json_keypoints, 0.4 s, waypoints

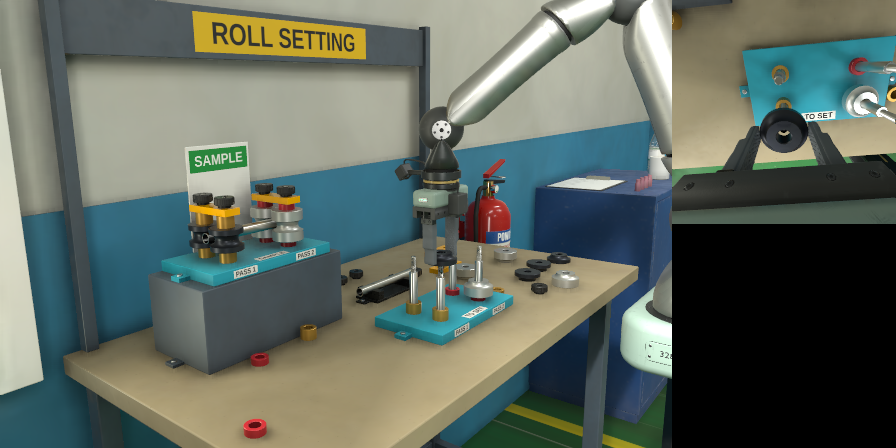R 236 -379 995, 0 0 -100, -100 0 0, 58. Base. Camera 1135 193 1272, -72 -66 -20, -67 74 -3
{"arm": {"points": [236.4, -379.4, 1114.8, 275.1, -379.0, 994.7, 197.5, -379.1, 994.8]}, "base": [0.0, 0.0, 0.000]}

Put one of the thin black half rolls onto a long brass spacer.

{"arm": {"points": [236.2, -379.0, 1084.8, 270.1, -379.0, 964.8, 202.5, -379.1, 964.8]}, "base": [-0.5, 0.0, 0.000]}
